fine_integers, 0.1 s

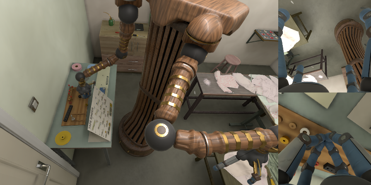R 403 -471 60, 0 0 -100, 81 58 0, 3, tips 0 -11 179, 12 0 180, 1 12 179, -13 1 179. L 219 691 601, 0 0 -100, 94 -34 0, 195, tips 0 110 179, 110 0 179, 0 -110 179, -110 0 179. Base. Camera 734 451 1339, -48 -38 -79, -71 70 10
40267,-47104,6032,14367,27882,-36,334,0,-1067,17920,1237,-20,17957,87,1227,17938,-1335,106,17929,21939,69059,60114,-25731,-18023,20,19540,0,10972,17884,10982,0,17879,-1,-10982,17880,-10982,1,17879,0,0,0

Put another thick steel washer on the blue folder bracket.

35861,-48135,7493,15861,27080,2,0,0,27,17291,-445,5,16958,-9,-413,16927,276,12,16994,21834,69084,60113,-25731,-18024,12,19540,0,10972,17884,10981,0,17879,-1,-10982,17879,-10982,1,17879,-10,19,4
